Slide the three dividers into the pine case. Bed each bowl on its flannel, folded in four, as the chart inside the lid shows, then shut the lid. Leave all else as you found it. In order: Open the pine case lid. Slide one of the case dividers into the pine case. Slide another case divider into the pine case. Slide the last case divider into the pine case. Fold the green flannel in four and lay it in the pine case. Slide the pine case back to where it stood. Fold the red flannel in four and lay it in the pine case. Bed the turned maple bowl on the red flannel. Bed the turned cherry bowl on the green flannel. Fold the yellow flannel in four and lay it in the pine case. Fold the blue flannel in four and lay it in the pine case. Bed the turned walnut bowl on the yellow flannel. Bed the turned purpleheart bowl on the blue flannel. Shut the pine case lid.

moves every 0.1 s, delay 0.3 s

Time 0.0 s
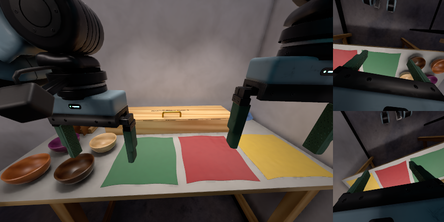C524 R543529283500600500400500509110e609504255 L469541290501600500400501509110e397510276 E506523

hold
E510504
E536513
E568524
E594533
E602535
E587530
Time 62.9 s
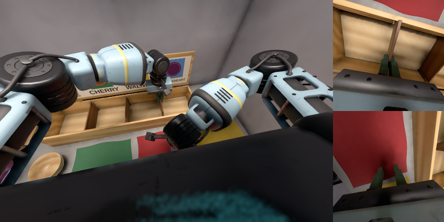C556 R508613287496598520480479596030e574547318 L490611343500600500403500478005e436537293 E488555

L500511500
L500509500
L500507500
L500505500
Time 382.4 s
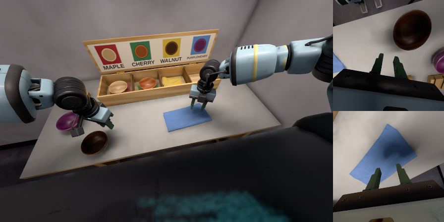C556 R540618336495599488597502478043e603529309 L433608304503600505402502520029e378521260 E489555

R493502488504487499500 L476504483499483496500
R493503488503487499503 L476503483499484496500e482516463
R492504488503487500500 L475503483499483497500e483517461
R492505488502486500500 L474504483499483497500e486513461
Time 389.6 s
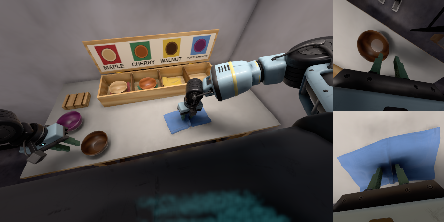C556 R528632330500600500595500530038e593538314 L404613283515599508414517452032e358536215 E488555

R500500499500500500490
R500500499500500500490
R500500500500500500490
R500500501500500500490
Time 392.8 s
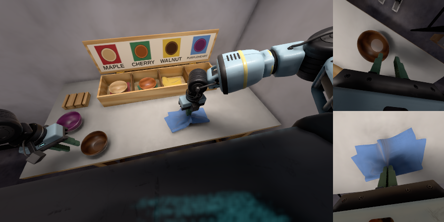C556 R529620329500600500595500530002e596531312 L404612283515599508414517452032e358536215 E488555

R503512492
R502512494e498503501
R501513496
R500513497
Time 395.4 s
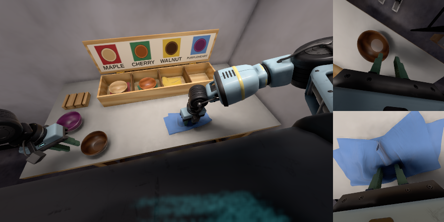C556 R531633322500600500595500530034e596537313 L404612283515599508414517452032e358536215 E488555

R500491499
R501490497500500500530
R501492495
R501494494500500500536
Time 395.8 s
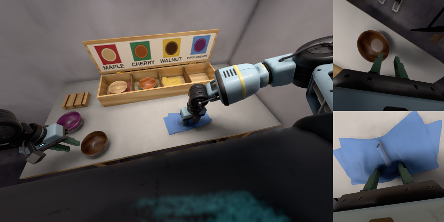C556 R531631322500600500595500531058e596537313 L404612283515599508414517452032e358536215 E488555

R502497494
R502500494
R502504495
R501507496
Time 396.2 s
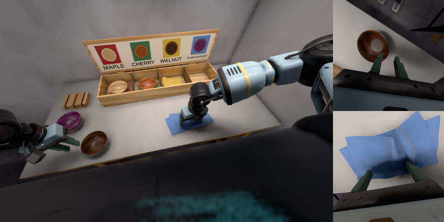C556 R531628320500600500595500530103e598535312 L404612283515599508414517452032e358536215 E488555

R500508497
R500508498
R500507499
R500506500e497500501
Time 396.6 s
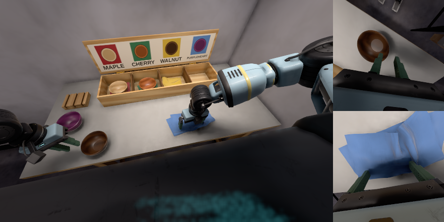C556 R532630318500600500595500530110e599535312 L404612283515599508414517452032e358536215 E488555

R500504500
hold
R500502500
R500501500500500500490
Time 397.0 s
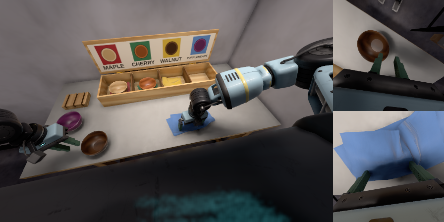C556 R532633318500600500595500530110e598537312 L404612283515599508414517452032e358536215 E488555

R500500500500500500490
R500500500500500500493
hold
hold
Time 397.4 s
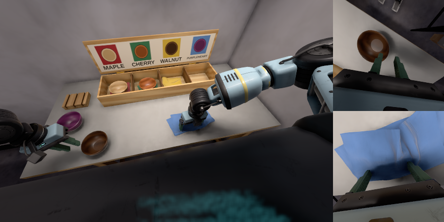C556 R532633318500600500595500530100e597537312 L404613283515599508414517452032e358536215 E488555

hold
R501501500500500500490
R501501500500500500490
R500500500500500500497
hold
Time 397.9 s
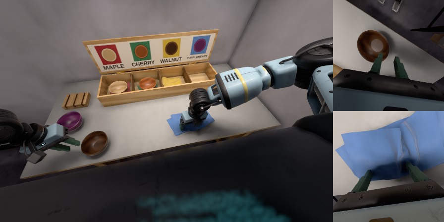C556 R532633318500600500595500530087e597537312 L404613283515599508414517452032e358536215 E488555

R500500500500500500490
R500501500500500500490
R500501500500500500496
hold
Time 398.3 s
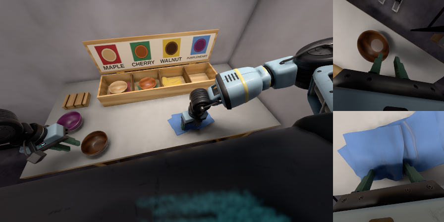C556 R532633318500600500595500530074e598537312 L404613283515599508414517452032e358536215 E488555

R500500500500500500490
R500500500500500500490
R500501500500500500495
hold
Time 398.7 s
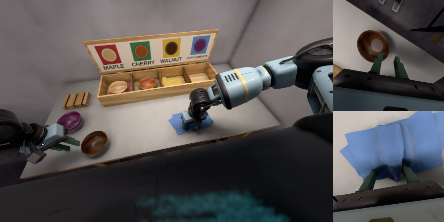C556 R532633318500600500595500530060e598537312 L404613283515599508414517452032e358536215 E488555

R500500500
hold
R500500500500500500490
hold
hold
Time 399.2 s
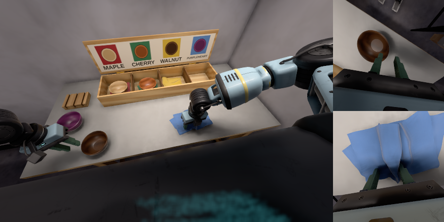C556 R532633318500600500595500530052e598537312 L404613283515599508414517452032e358536215 E488555

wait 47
R500501500500500500490
hold
hold
R500500500500500500497
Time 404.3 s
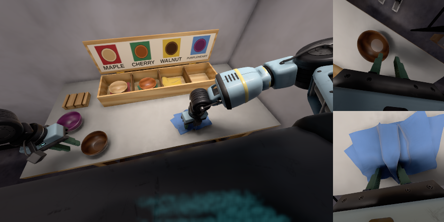C556 R532633318500600500595500530042e598537312 L404613283515599508414517452032e358536215 E488555

hold
hold
hold
hold
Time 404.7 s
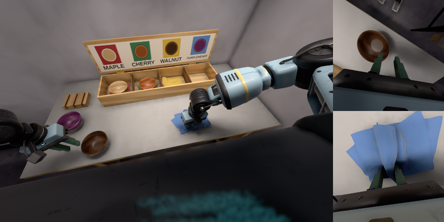C556 R532633318500600500595500530030e598537312 L404613283515599508414517452032e358536215 E488555

R500501500 L509498505
R500502500500500500503 L518496511
L526496515500502500500
R500502500500500500514 L528496516500505501497
L526497514501510501500
R500502500500500500515 L522499511501515501497
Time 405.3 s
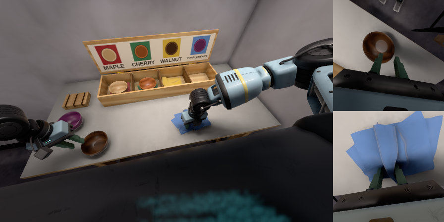C556 R532633318500600500595500530032e598537312 L409612286515599508414517452032e359535220 E488555

L519500508501517501500e508493524
R501502500500500500515 L517500508501516501500
L517501508501516502500
R501502500499500500515 L517501508501517502496
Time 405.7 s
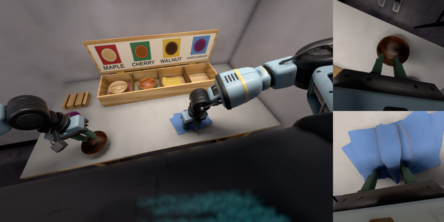C556 R532633318499600500595500530060e597537312 L420611292514599506407516468027e362533234 E488555

L516501507501517501500
R500502500500500500512 L517501507500516501500
L517501508500516501500
L517501508501516502495
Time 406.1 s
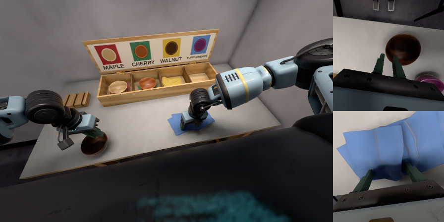C556 R532633318499600500595501530088e598537312 L427611295513599504401513493023e366530244 E488555

L517501507501517502500e513495520
L517500507501517501500e514495519
L517500508501516501500
R500501500 L517501508501516501496
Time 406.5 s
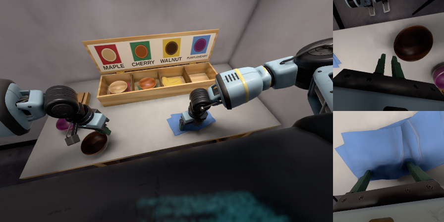C556 R532633318499600500595501530099e598537312 L435611299511599502402511518018e371530253 E488555

R501498500 L517502508501517502500
R501494500 L517501507501517502500
R501490502 L517500507501516501500
R502488503500500500490 L516501507501516501496
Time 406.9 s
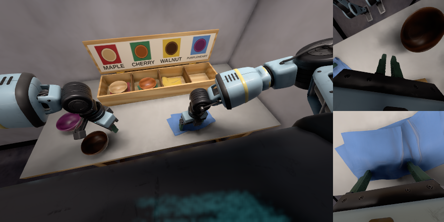C556 R532633318500600500595500530099e598537312 L442612302509600500410508542014e377529261 E488555

R504487506500500500492 L516501508501516501500e518498516
R505489507500500500490 L517501508501516502500
R506489509 L518500508501517502500
R506490509500500500478 L517501507500517501500
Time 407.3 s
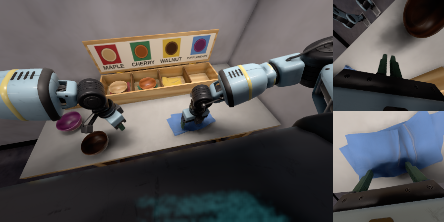C556 R533629319499600500595501530090e599535311 L449612306507600500423506564010e384529269 E488555

R506491509 L516501508500516501500
R507492510500500500489 L516501508501516501497
R508492512 L517501508501517501500
R508494512500500499488 L517501508501516502494
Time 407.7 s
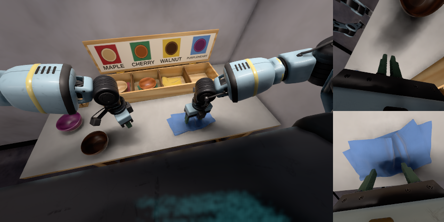C556 R535624323499600500595501530070e602533310 L457612309504600499442504581010e391529275 E488555

R507495512e501494499 L518501508501516502500e520498512
R506495513500500500486 L519502509501516501500
R506495514 L525503511501512501500
R507496514500500500487 L531504514501507501500
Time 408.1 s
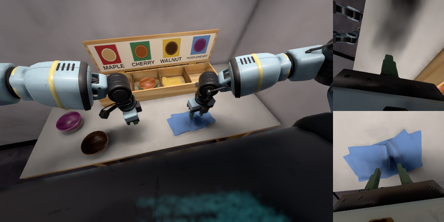C556 R539621328500600500595500531047e605531308 L464612313501600499463501593000e399530280 E488555

R507497514 L537506516
R506498515500500500488 L541506518500501500500e542509514
R506498515 L544507519e545510512
R506499514500500500493 L543507519e543512508
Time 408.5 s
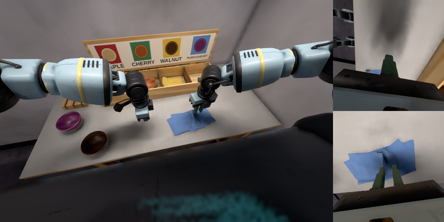C556 R542618334500600500595500531020e606529308 L476614318500600500479500598000e410531286 E488555

R505499511 L534506515e536511505
R503499508 L524503512e526506502
R501500504 L512503506
hold
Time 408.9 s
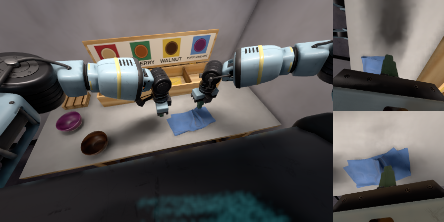C556 R544618340500600500595500530000e606530308 L495617327499600499479500598000e429537292 E489555

L500500500
hold
hold
R501502500500498500500 L502502501
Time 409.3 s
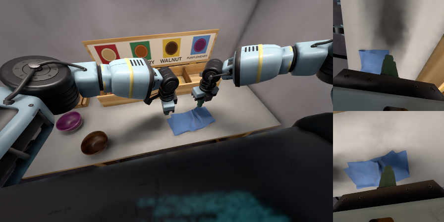C556 R544618342500600500595500530000e606530308 L499618329500600500479500598000e437539292 E488555

R502505501500495500500 L506505502
R503508502500492500500 L510509503
R503509503500490500500 L512511504
R502509503500489500500 L513512504
R502509503500489500500 L512512504
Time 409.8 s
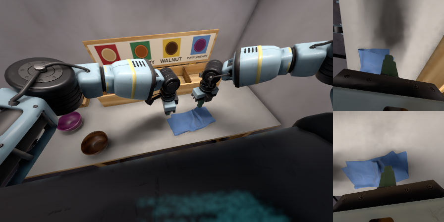C556 R545619342500600500594500535000e606530308 L501619330500600500479500598000e438539293 E488555

R503511503500489500500 L511513503
R503511503500489500500 L511513503
R503513503500490500500 L510514503
R502514503500492500500 L507514503
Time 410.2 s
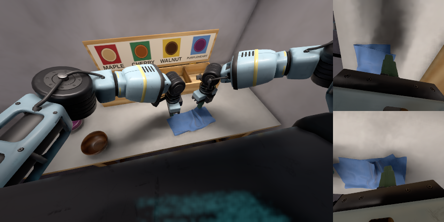C556 R546623343500600500586500550000e605533308 L506625332499600500479500598000e445544292 E488555

R501515501 L504512501
R500514500500499500500 L501509501
R500510500 L501508500
R500506500 L500505500
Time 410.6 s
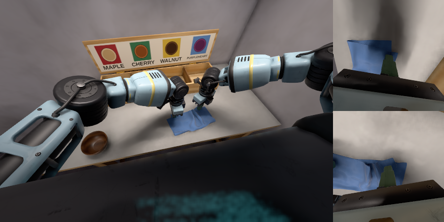C556 R547629345500600500579500562000e604536309 L510631333499600500479500598000e451549291 E488555

hold
R501502500
R503502500500502500500 L499502498500499500500
R505502500500504500500 L497502496500497500500
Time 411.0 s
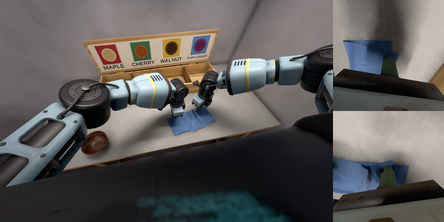C556 R547633345500600500579500562000e603538310 L510633333500600500479500598000e452552291 E488555

R507502500500506500500e503497499 L496502495500496500500e494496502
R509502500500507500500 L495502494499496500500e493495502
R510502501500507499500 L494502494499496500500e492497501
R510502501500507499500 L494502493499496500500
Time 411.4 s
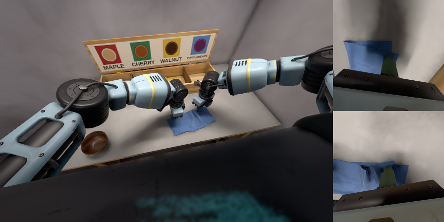C556 R548633345500600500581500559000e604538309 L510633332500600501477499597000e451551291 E488555

R507502500499505500500 L496502495500497500500
hold
R502502500500501499500
hold
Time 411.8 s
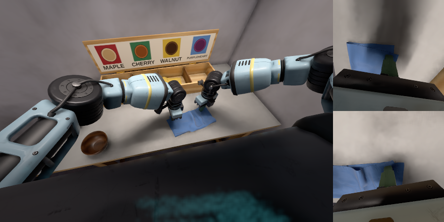C556 R551633345499600501586500551000e606537308 L508633330501600500471500596000e448549292 E488555

hold
R503502500499501500500 L498502498499499501500
R505501500499503500500 L497502496499498501500
R507501499500504499500 L496501494499497500500
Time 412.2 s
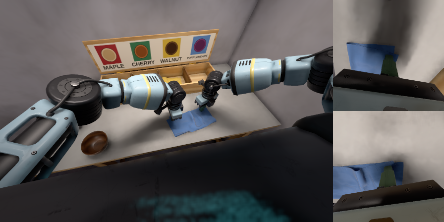C556 R552633345500600501587500550000e606537308 L508633329501600501471499596000e447549292 E488555

R507501499500504499500e506505496 L495501493500496500500
R507501500500504500500e508508495 L495502493500496500500
R507502500500505500500e507506496 L496502493499497500500
R506501500500505500500e505504497 L496501493499497501500
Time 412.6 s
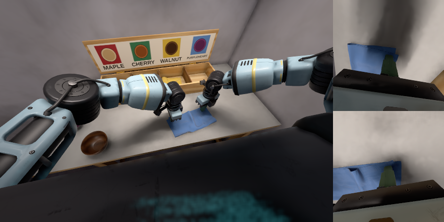C556 R553633345500600500589500546000e607537307 L507633328500600500467500594000e446549292 E488555

R506501500500504499500 L496501493499497501500
R506502500500503499500 L496502494500497500500
R504502500499503500500 L497502495500498500500
hold
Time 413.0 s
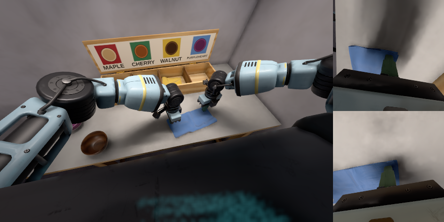C556 R556633345500600500592500540000e610540306 L505633325500600500463500593000e444548292 E488555

hold
hold
R502497499 L498495499
R501492499500500499510 L496489499
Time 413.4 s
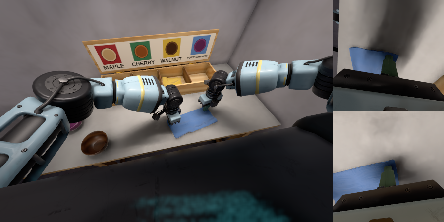C556 R557633345499600500593501538000e611540305 L505633324500600501461499592000e442547292 E488555

R496488495 L491482499
R492487491500499500524 L485479497
R490488488 L480480496
R490489487500499500520 L478482494499499500500e477482498
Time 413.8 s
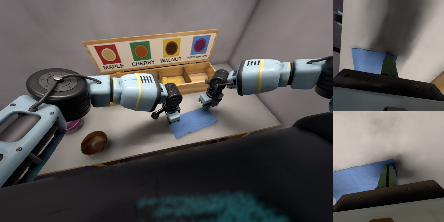C556 R557630345500600500593500538009e611539304 L504630323500600500461500592000e441545292 E488555

R489491487 L477485494499496500500
R488494485500499500518 L475488493500493500510
R487497483 L473491491500492500507
R487496483500500500516 L473492491500491500500
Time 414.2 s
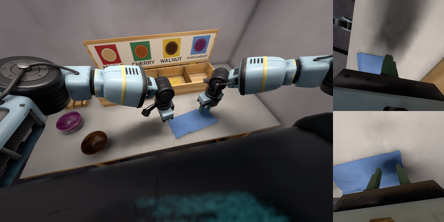C556 R553625340500600500592500539044e612537304 L495621321500600500459500591000e432539292 E489555

R488497483 L473494491499490500500
R488499483500500500515 L472495491499490501505e476490492
R487500483 L472494491500490501500e476488491
R487500482500500500515e493498504 L472494491500490500506e475491490
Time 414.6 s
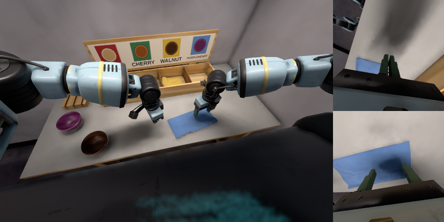C556 R547623332500600500592500539074e612536305 L483617317501600500448500585004e420534290 E488555

R487500482e492497505 L472494490500490500500
R488500483500500500508 L473494491500490500500
R490501486 L478496493499492500500
R493501490 L484497495499495500500
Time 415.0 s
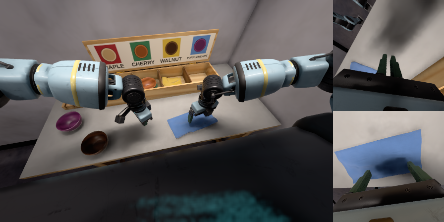C556 R542623324500600501592500539102e609535306 L471614313500600500435500576011e408529285 E488555

R497500495 L492498497
L498499499500499501500
R500500500 L501500500
hold
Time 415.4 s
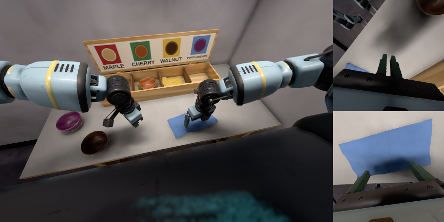C556 R538623319500600500592500539110e607535307 L463612310500600500428500569011e399527280 E488555

hold
hold
R501503499
R502506497
R502510496
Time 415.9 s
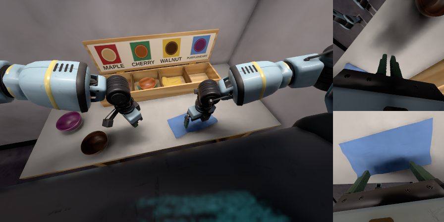C556 R538623319500600500592500539110e607535308 L462612310500600500427500569011e399527280 E488555

R502513496499500501500
R502514497
R502513497500501500500
R501511498
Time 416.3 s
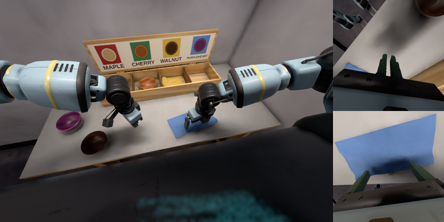C556 R539627317500600500592500539110e607536308 L463612310500600500427500569011e399527280 E488555

R501508499
R501507500
R500505500
hold
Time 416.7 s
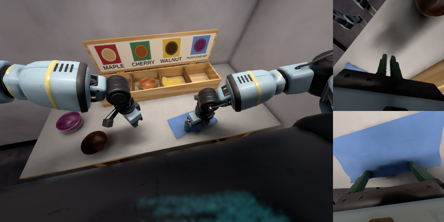C556 R539632317500600500592500539110e607540308 L463612310500600500427500569011e399527280 E488555

R500502500
R500502500500500500490
R500502500500500500490
R500502500500500500490
R500502500500500500490
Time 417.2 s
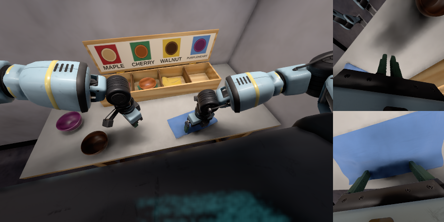C556 R539633317500600500592500539109e607541308 L463612310500600500427500569011e399527280 E488555

R501502500500500500497
R501502500500500500504
hold
R500502500500500500490
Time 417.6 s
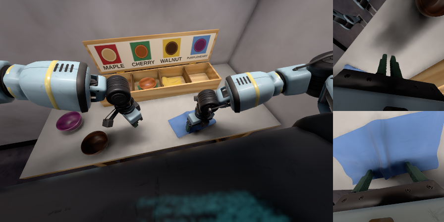C556 R539633317500600500592500539090e607541308 L463612310500600500427500569011e399527280 E488555

R500502500500500500490
R500502500500500500490
R501502500500500500490
hold
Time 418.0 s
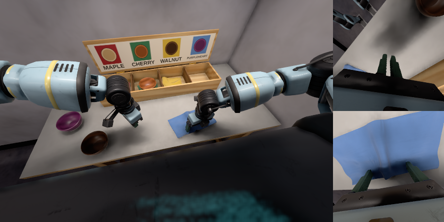C556 R539633317499600500592500539092e607541308 L463612310500600500427500569011e399527280 E488555

R500502499499500500503
R500502499499500500490
R501502500500500500490
R501502500500500500490
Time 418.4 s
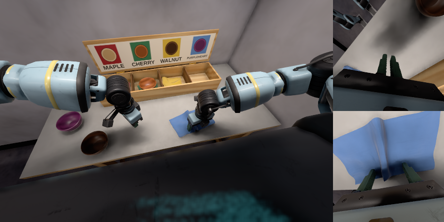C556 R539633317499600501592500539074e607541308 L463612310500600500427500569011e399527280 E488555

hold
hold
hold
R500502500500500500490
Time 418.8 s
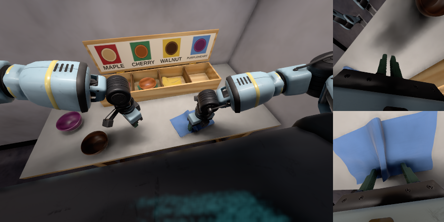C556 R539633317499600500592500539065e607541308 L463612310500600500427500569011e399527280 E488555

R500501500500500500490
R500501499500500500491
hold
R500501500499500500503
